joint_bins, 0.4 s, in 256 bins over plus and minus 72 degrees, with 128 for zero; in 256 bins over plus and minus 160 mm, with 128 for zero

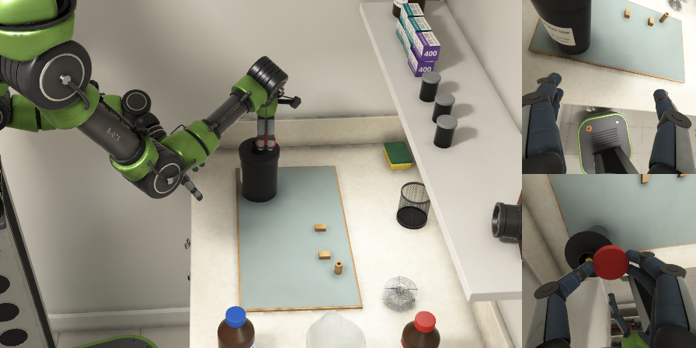R joints -27 24 83 27 -78 137, 570 88 225, 0 0 -100, -31 -95 1, 42, tips 0 -28 144, 12 31 147, -12 30 146. L joints -4 -29 114 61 -67 52, 384 80 142, 59 -27 -76, -23 -96 16, 126, tips 0 75 145, 12 -74 147, -12 -74 147. Torso joints 822. Base. Camera 104 -1242 1304, 25 72 -65, 95 -32 1

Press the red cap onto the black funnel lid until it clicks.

124 131 120 126 134 130 54 128 128 128 128 128 128 128 128 128 128 128 128 128 128 128 255 128 128 128 128 128 128 128 128 128 128 128 128 128
